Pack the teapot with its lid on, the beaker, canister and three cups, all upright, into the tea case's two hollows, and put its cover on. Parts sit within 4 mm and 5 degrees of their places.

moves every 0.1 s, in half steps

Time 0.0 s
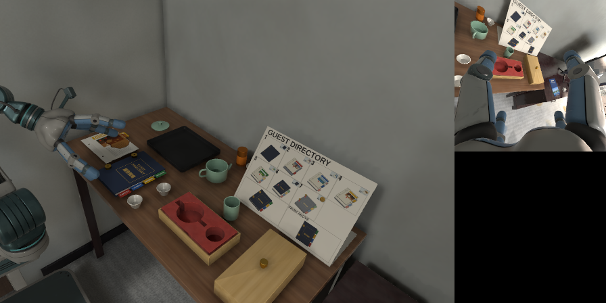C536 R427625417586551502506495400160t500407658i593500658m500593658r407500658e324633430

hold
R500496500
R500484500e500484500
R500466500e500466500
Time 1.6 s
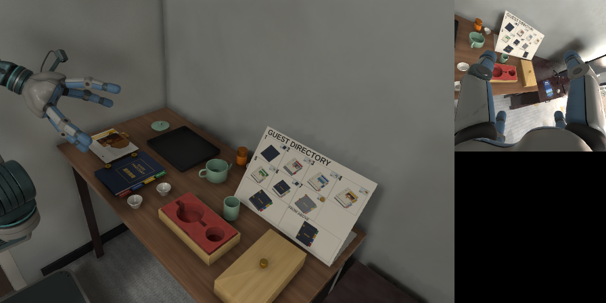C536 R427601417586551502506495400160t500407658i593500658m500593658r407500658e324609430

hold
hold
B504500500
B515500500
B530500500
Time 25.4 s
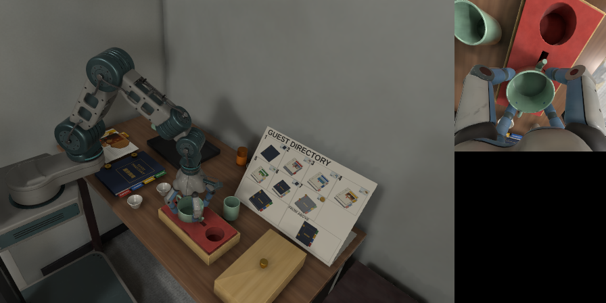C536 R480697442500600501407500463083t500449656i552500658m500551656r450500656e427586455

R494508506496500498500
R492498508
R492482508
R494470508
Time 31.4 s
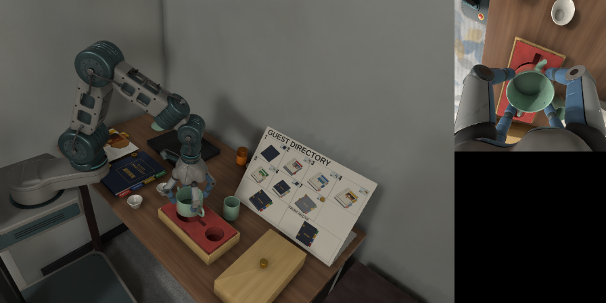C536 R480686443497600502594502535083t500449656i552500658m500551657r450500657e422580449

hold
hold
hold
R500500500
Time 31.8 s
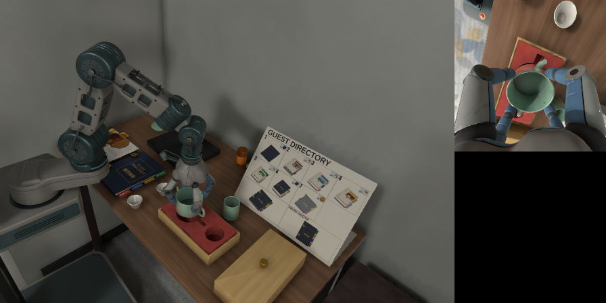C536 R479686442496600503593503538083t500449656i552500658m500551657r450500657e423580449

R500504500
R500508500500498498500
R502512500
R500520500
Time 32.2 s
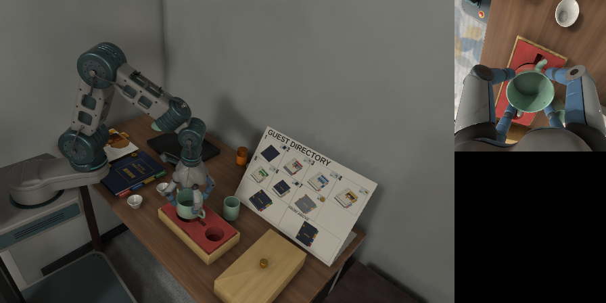C536 R480689442497600503592502539083t500449656i552500658m500551657r450500657e424581449

R500528500
R500534500
R500534500
R500530500
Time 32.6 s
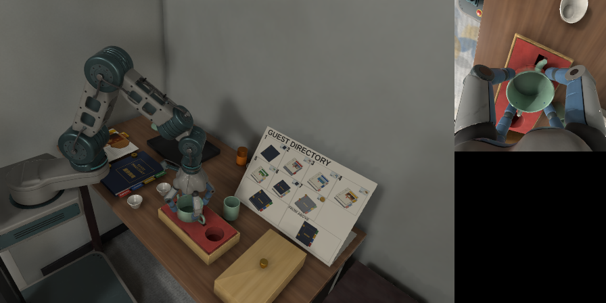C536 R480696442497600503592502539083t500449656i552500658m500551657r450500657e428583448

R500524500
R500518500
R500512500
hold
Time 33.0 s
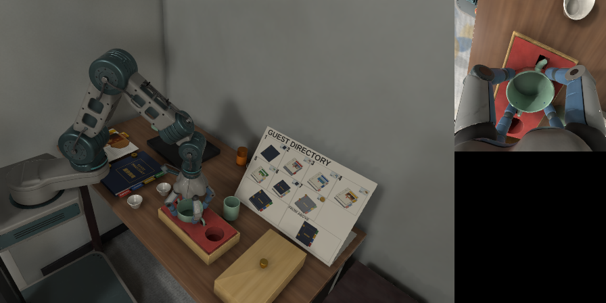C536 R480700442497600503592502539083t500449656i552500658m500551657r450500657e431584448

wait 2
R500500500t500514498i478501495m499478495r522501495
Rt500505499i492500499m500492499r507500499
Rt500499500i501500500m500501500r499500500
Rt500497500i503500500m500503500r497500500
Rt500495500i505500500m500505500r495500500
Rt500491500i509500499m500509500r490500500
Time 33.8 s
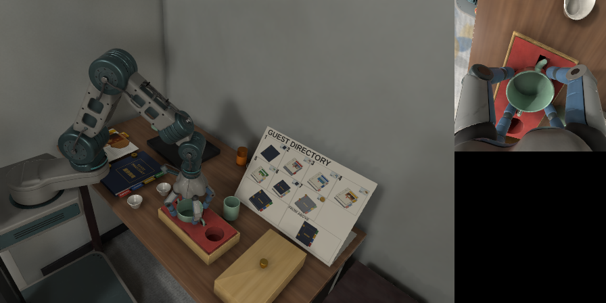C536 R480700442497600503592502539090t500445657i555500658m500554657r446500657e431584448

Rt500493501i507500500r489500501
Rm500505501r490500501
Rr493500500
hold
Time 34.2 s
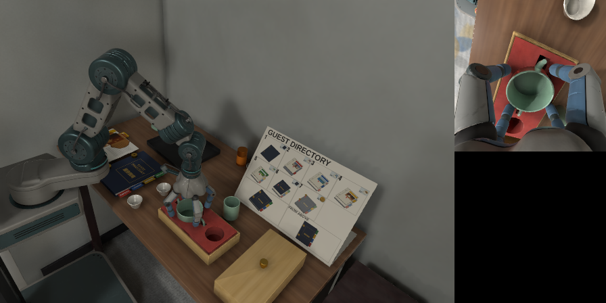C536 R480700442497600503592502539105t500438657i562500658m500562657r436500658e431584448

R500500500
R500490500r499500500
R500480500r502500500
R500468500r504500500
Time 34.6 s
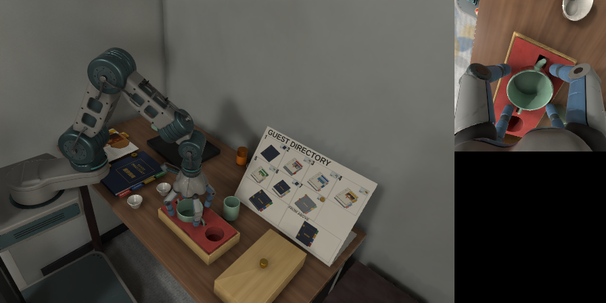C536 R480698442497600503592502539105t500438657i562500658m500562658r434500657e429583448

R500464500
R500470500r503500500
R500478500
R500488500
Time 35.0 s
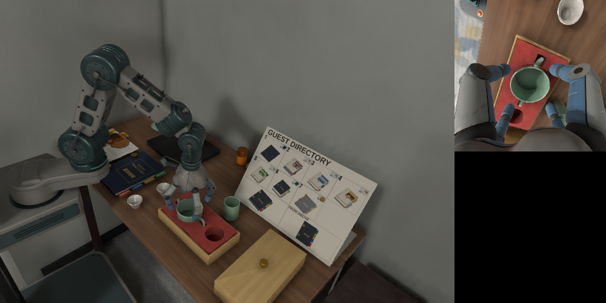C536 R480692442497600503592502539105t500438657i562500658m500562658r438500657e426582448

hold
hold
hold
R504496508502502496500t500512500i488500500m500488500r512500500
R509490518502504490500
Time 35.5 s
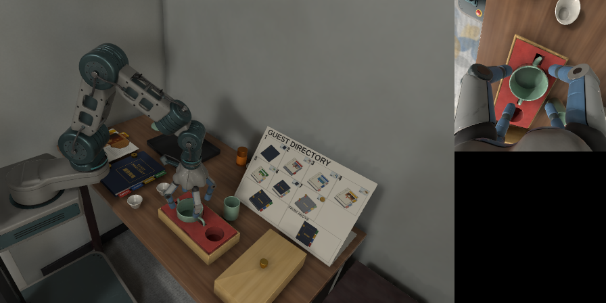C536 R480690443499600504593500538093t500445658i556500658m500557658r443500657e425581449

R515484532502506484500t500512500i488500500m500488500r512500500
R521480545505506480500t500512500i488500500m500488500r512500500
R526478561507510476500t500511500i488500500m500488500r512500500
R534476575511512472500t500503499i495500499m500495499r504500499
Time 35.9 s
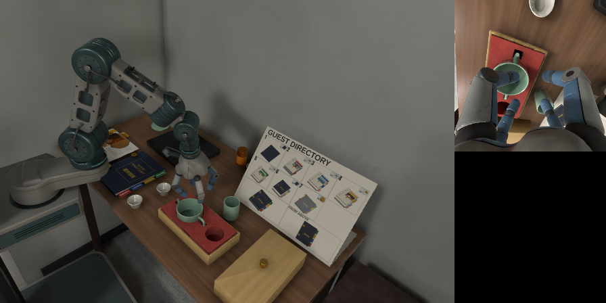C536 R486686454514599507594484532064t500459658i542500658m500542658r457500657e419579453

R539478587513514470500t500509497i485500496m500485496r514500496
R543480591515514472500t500503500i496500499m500496499r503500500
R545482595515514478500t500509498i487500496m500486496r513500497
R547486597517512482500t500498502i503500502m500503502r498500502
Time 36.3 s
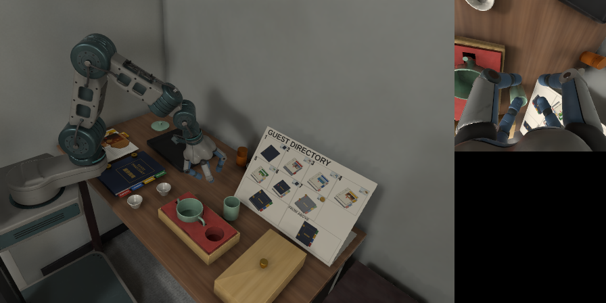C536 R495682474532594514592466520047t500466656i532500655m500532655r467500655e415579459

R549490598516512488500t500497501
R549494596516512494500
R549496598514512500500
R549498598512512504500
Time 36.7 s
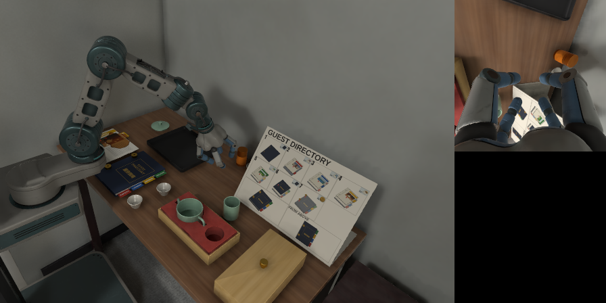C536 R505681494536591521592462507057t500461657i538500658m500538658r462500657e422582466

R549502598512512506500i501500500m500501500
R549506596510512508500
R549512592510512510500
R545516585508510510500
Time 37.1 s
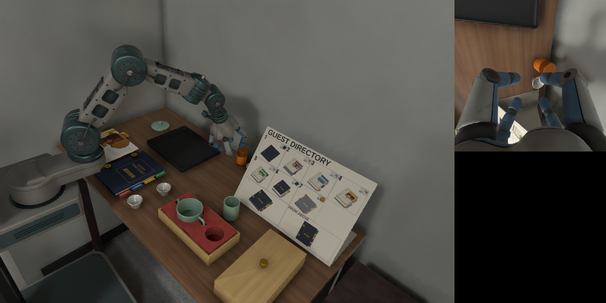C536 R515683514531592524595469497058t500461657i538500658m500538658r462500657e433590475

R540518569506508508500
R532518555506508504500
R523516537504506502500
R515514522
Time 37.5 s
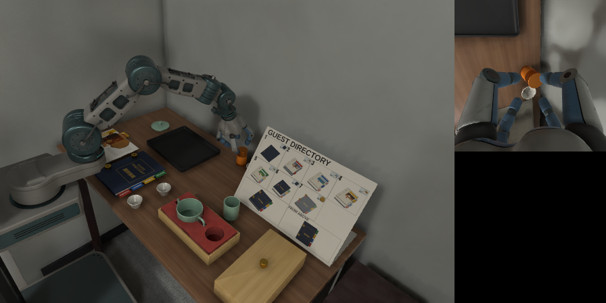C536 R521686525528593524596473491058t500461657i538500658m500539658r462500657e441600481

R508508510502502500500
hold
hold
hold
hold
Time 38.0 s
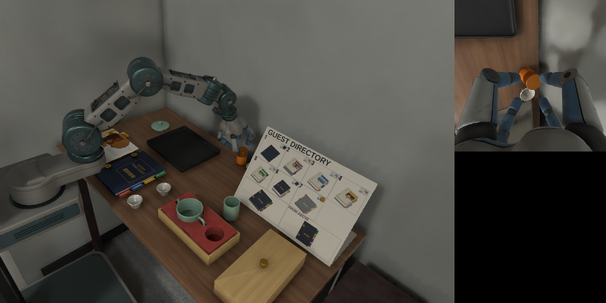C536 R522687525528593525596473490058t500461657i538500658m500539658r462500657e442601482

R504506502
R508516504500498500500
R516530508
R520538513
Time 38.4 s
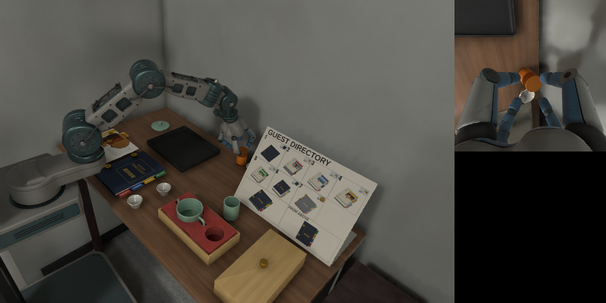C536 R523690526528593525596474491058t500461657i538500658m500539658r462500657e444604482

R520542513
R516540510
R510530508
R506522506
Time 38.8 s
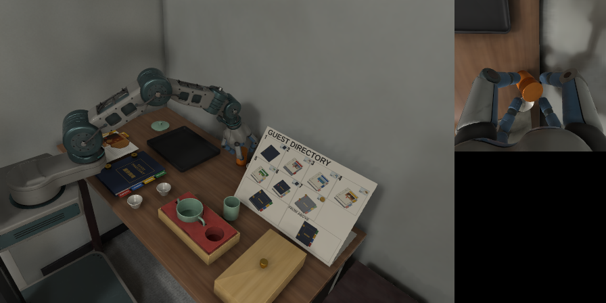C536 R527698529528593525596474491058t500461657i538500658m500539658r462500657e448611484

R504510504
hold
hold
hold
Rt500511500i489500500m500488500r511500500
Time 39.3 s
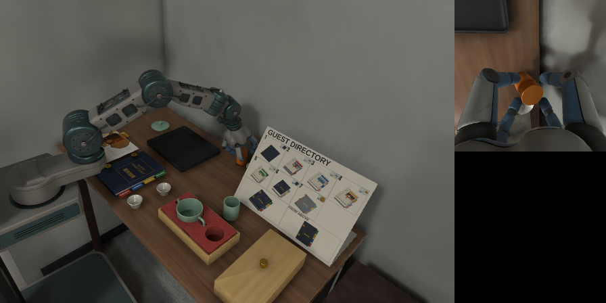C536 R527699529528593525596473491058t500461657i538500658m500539658r462500657e449612484

Rt500505499i492500498m500491498r508500498
Rt500503500i496500500m500496500r503500500
Rt500504500i499500500m500499500r499500500
Rt500504501i501500501m500501501
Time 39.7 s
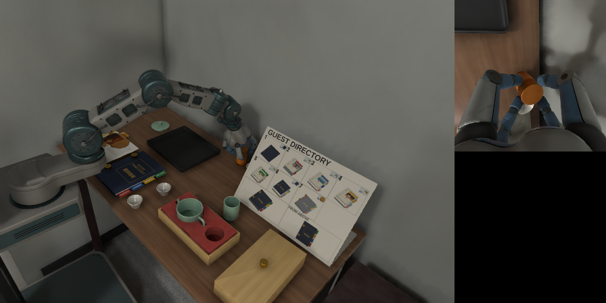C536 R527699529528593525596473491045t500468657i532500657m500532657r468500657e449612484

Rt500504500
Rt500506497i488500496m500487495r511500496
Rt500513493i476500489m500474488r523500490
Rt500519490i468500483m500465481r531500484
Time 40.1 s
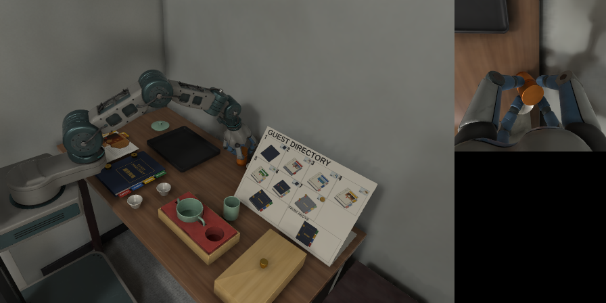C536 R527700529528593525596473491040t500472656i529500657m500531657r470500656e449612484

Ri470500484
R500494500
R500482500
R500470500
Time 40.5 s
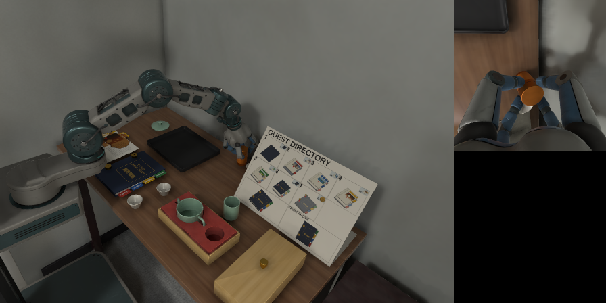C536 R527698529528593525596473491039t500472656i529500656m500530657r471500656e448611484

R498462498
R496460492500502500500
R489462480500506500500
R477460459500510500500
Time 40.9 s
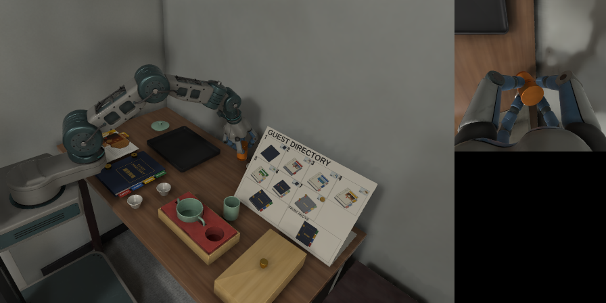C536 R526690527529593525596473489039t500472656i529500656m500530657r471500656e446606483

R462460435500514500500
R453466413500516502500
R447476404500516502500i471501485r530501485
R445486402498516502500i471501485r530501485
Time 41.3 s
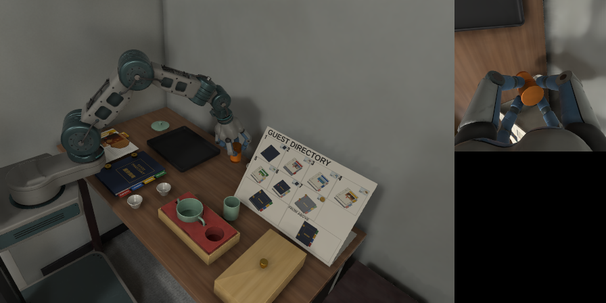C536 R517683511531592522594473479039t500472656i529500656m500530657r471500656e435592475

R445496402498516502500i471501485r529501485
R445504402498516502500i471501485r529501485
R447512402500518502500i471501485r529501484
R449520410500516502500i471502485r529502484
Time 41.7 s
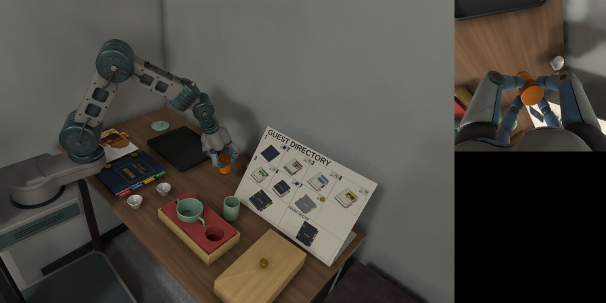C536 R506684490534592518591473468039t500472656i529500656m500530657r471500656e425584467

R454528421500514502500i471502485r529502484
R464532435498512502500i471502485r529502484
R475530455498510502500i471502485r529502484
R485526474t500517492i471502485r529502484
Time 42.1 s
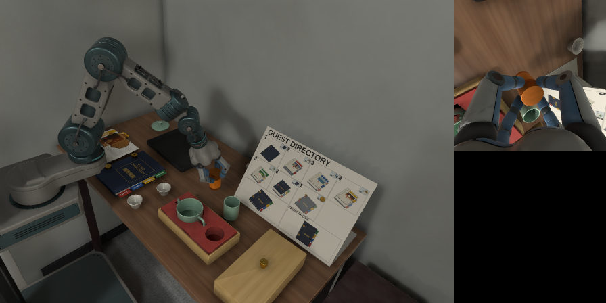C536 R498690477535593515588474460039t500472656i529500656m500530657r471500656e422582463

R492518488500504500500i471502485r529502484
R496510494i471502486r529502485
Ri471502486r529502485
Ri471502485m499467482r529502484
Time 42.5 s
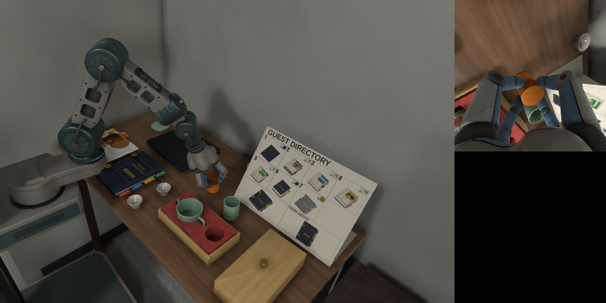C536 R497693475535593514587474459039t500472656i529500656m500530657r471500656e423582462

Ri471502485m499467482r530502484
Ri471502485m499467482r530502484
Ri471503485m499467482r529502484
R500504500i471503485m499467482r529503484
R500510500i472503486m499467482r530503485
R500516502i472503486m499467482r530503485
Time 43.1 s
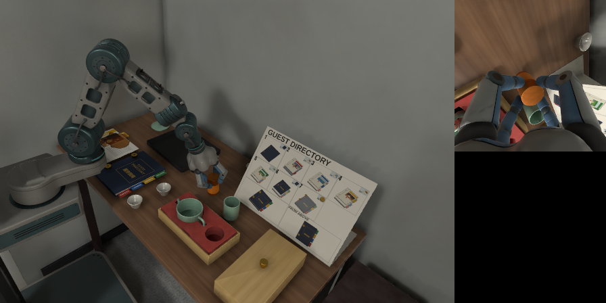C536 R497694475535593514587474459039t500472656i529500656m500530657r471500656e423583462

R500522502i472503485r530503484
R500524502i472503485r530503484
R500524502i472503485r530503484
R500518500i472503485m499467481r530503484
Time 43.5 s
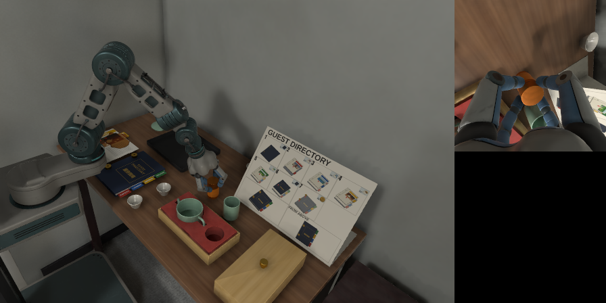C536 R497699475535593514587474459039t500472656i529500656m500530657r471500656e427584462

R500512500i472503486m499467482r530503484
Ri472503486m499467482r530503484
R500502500i472503486m499467482r530503484
Ri472503485m499467481r530503484
Ri472503486m499466481r530503484
Ri472503486m499466481r530503484
Rt500509496i485502494m500482492r516502493
Rt500501500i500500499m500501500r499500500
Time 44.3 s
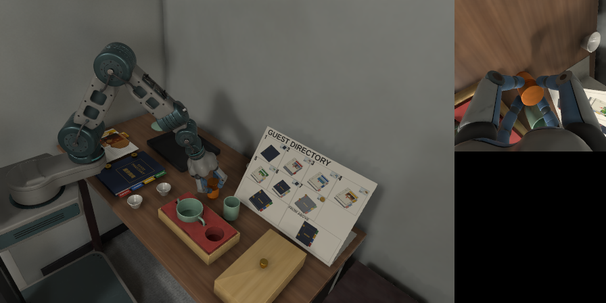C536 R497700475535593514587474459040t500472656i529500656m500530657r471500656e428585462

Rt500498500i502500500m500502500r498500500
Rt500496500i504500500m500504500r496500500
Rt500496500i504500500m500503500r496500500
Rt500497500
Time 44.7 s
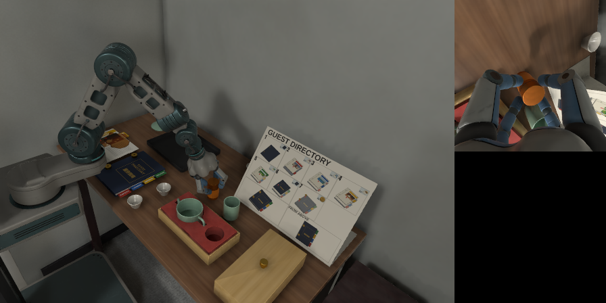C536 R497700475535593514587474459048t500468656i534500657m500534657r466500656e428585462

hold
hold
R500492500
R500478500
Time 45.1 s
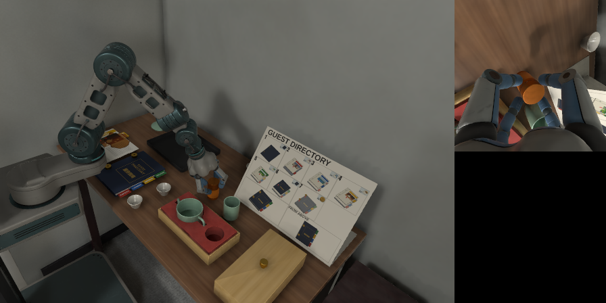C536 R497699475535593514587474459049t500467656i535500657m500535657r465500656e427585462

R500464500t500498500i501500500m500501500r499500500
R500450500t500497501m500502500
R500450500t500497501i502500501r498500501
R500460500t500498501
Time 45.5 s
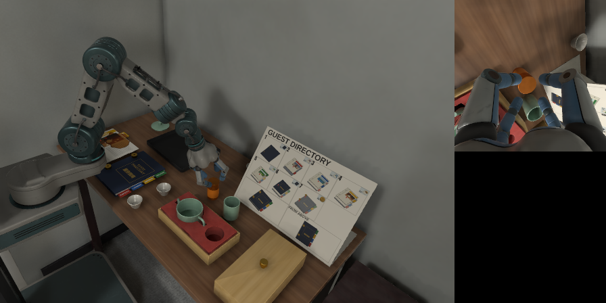C536 R497689475535593514587473458054t500464657i536500657m500537657r464500657e421582462

R500478500
Ri501500500r499500500
R500498500t500499500
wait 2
R506494508498498496500t500506500i495500500m500495500r505500500
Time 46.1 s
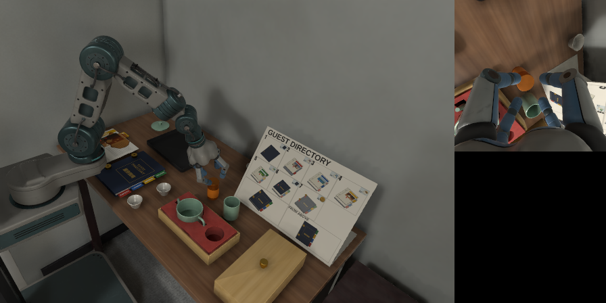C536 R497687475535593514587474459056t500462657i537500657m500537657r463500657e419581462

R513488518496496494500t500502500i497500500m500498500r502500500
R521484533496492488500t500508497i487500496m500487496r513500496
R529482545496490486500t500505500i496500500m500496500r504500500
R538482557495486482500t500503501i497500501m500497501r503500501
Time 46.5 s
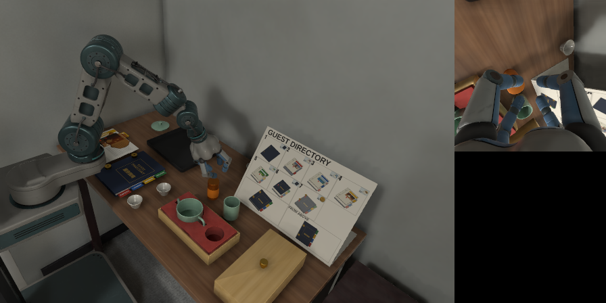C536 R502684481541590514587466464040t500470656i528500655m500528655r471500655e419581465

R548486571495484482500t500501502i500500502m500500502r500500502
R554494580492482486500t500503501i497500501m500497501r503500501
R557502584490480490500t500507498i491500497m500491497r509500497
R557514584486480496500t500515493i479500490m500479490r521500490
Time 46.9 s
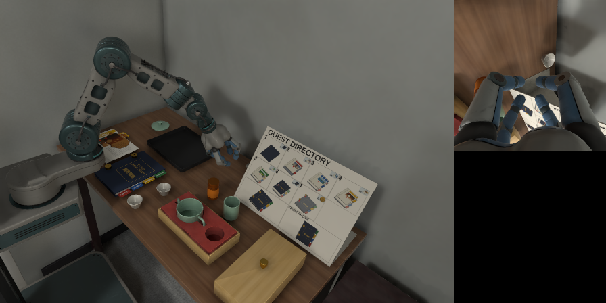C536 R513683497548587515587456477034t500474657i526500657m500526657r474500657e424585472

R558526580484482502500t500500501i500500501m500500501r500500501
R554538572480484507500t500495502r494500503
R548544559478486509500
R535544543480488509500
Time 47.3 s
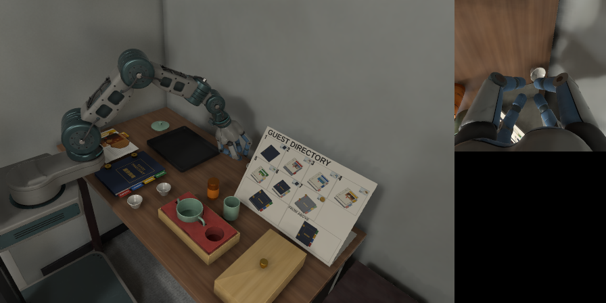C536 R524690512542590508591458494031t500474657i524500657m500524657r476500657e437597483

R523538527484490508500i502500500
R516528514488494506500m500501500
R510520508492496504500
R504512504
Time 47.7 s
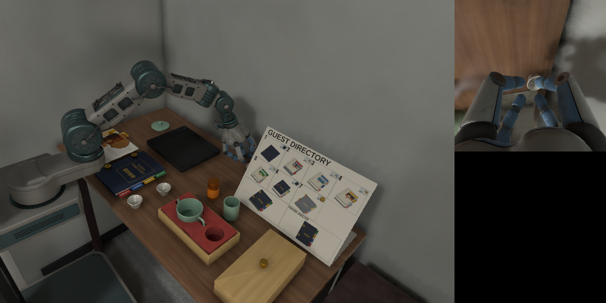C536 R527696516537593501593463503034t500473657i526500657m500526658r474500657e443607489

hold
hold
hold
R504508500
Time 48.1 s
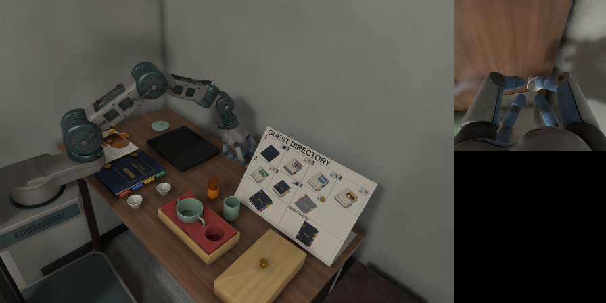C536 R527697516537593501593463503034t500473657i526500657m500526658r474500657e443607489

R508518500
R514532500
R516538500500500498500
R518540499
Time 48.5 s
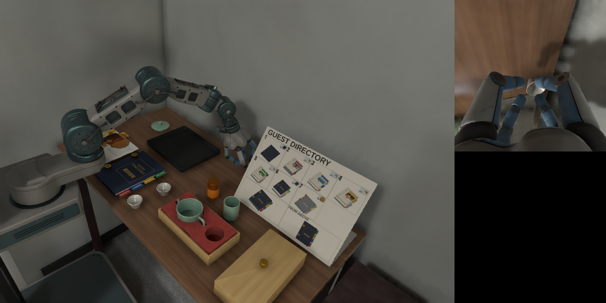C536 R530703516537593501593463503034t500473657i526500657m500526658r474500657e446612490

R516536498
R512528498
R508520500
hold
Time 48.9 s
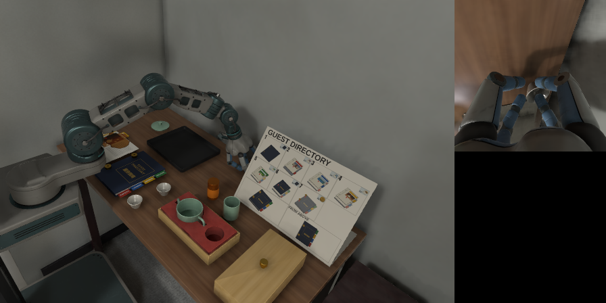C536 R532709516538593501593462503034t500473657i526500657m500526658r474500657e448617490

hold
hold
Rt500504500i496500500m500495500r504500500
hold
Rt500504500i495500500m500495500r504500500
